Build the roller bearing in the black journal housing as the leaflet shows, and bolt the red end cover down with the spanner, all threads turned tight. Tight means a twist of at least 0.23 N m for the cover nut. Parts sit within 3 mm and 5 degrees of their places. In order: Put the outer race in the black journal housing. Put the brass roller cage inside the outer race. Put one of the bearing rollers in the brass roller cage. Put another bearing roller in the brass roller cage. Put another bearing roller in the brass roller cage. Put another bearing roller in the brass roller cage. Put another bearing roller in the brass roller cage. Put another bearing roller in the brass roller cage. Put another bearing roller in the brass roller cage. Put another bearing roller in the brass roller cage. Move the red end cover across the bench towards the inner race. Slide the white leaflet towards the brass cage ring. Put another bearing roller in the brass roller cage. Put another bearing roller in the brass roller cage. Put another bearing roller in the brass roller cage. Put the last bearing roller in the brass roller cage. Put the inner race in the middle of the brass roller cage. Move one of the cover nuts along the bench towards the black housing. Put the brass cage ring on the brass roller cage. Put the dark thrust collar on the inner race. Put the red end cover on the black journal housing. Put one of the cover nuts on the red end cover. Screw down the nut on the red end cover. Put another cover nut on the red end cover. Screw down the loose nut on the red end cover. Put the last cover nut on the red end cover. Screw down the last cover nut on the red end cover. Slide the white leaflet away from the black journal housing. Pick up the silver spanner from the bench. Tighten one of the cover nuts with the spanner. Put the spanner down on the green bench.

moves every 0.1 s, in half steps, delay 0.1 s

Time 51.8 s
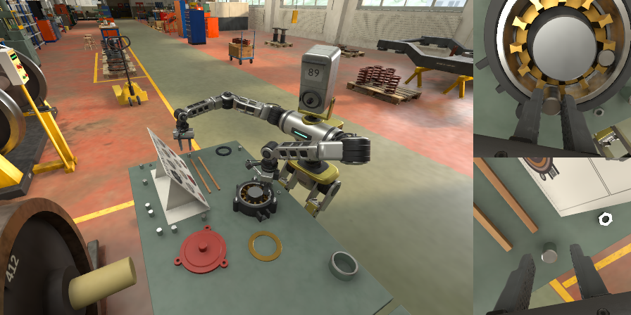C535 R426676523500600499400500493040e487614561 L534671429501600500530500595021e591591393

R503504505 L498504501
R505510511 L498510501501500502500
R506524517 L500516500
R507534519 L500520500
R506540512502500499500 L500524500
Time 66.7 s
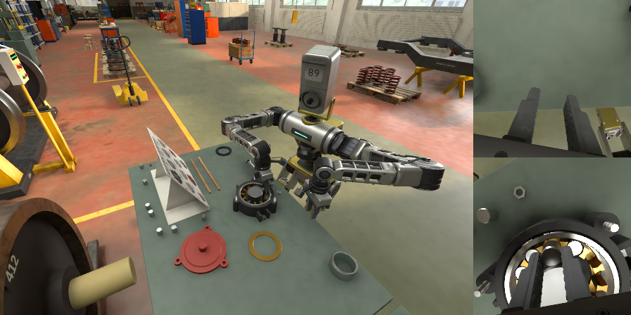C535 R534673436517598503522500402021e492626498 L571664392500600499481500598028e642605380

R500526500
R500518500
R500508500
hold
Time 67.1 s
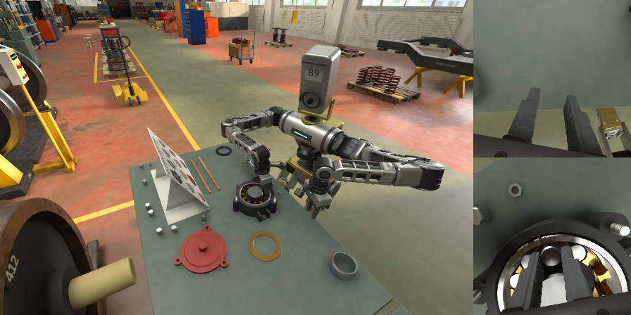C535 R534678436517598503522500402021e492628498 L571664392500600499481500598028e642605380

hold
R500500500500500500507
hold
hold
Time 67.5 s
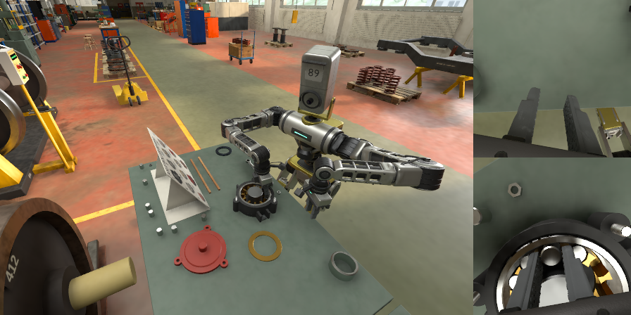C535 R534678436517598503522500402028e492628498 L571664392500600499481500598028e642605380

hold
R500496500
R500488500
R500476500
R501460502
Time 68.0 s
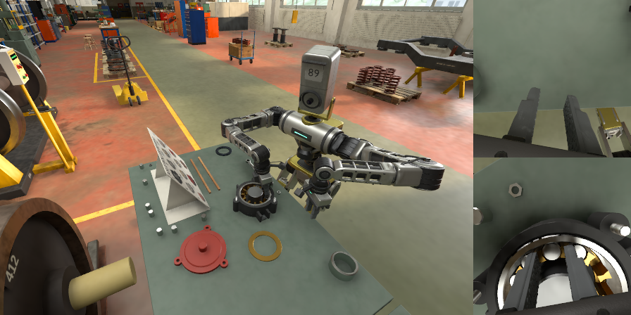C535 R534676436517598503522500402028e492627498 L571664392500600499481500598028e642605380

R503450505501502502500
R509464522502512504500
R519486542502524508512
R532498567503538514500
